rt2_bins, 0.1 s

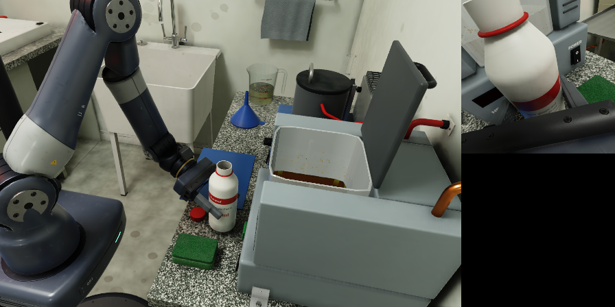R 419 187 85, 86 -35 -38, -37 -93 1, 65. Camera 523 -347 646, -14 79 -60, 98 20 3

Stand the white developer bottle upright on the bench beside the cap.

0 128 128 125 128 128 128 127
